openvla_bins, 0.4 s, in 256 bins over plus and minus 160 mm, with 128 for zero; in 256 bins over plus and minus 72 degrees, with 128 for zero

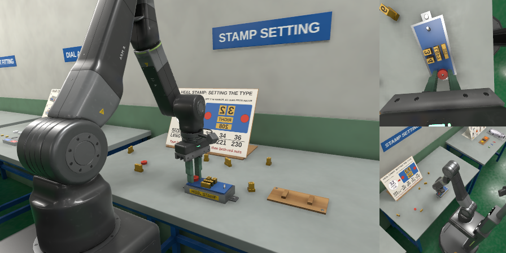R 15 159 797, 5 97 24, -70 21 -69, 25. Base. Camera 392, -5 -97 -24

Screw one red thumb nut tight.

129 128 128 128 128 128 92 128 128 128
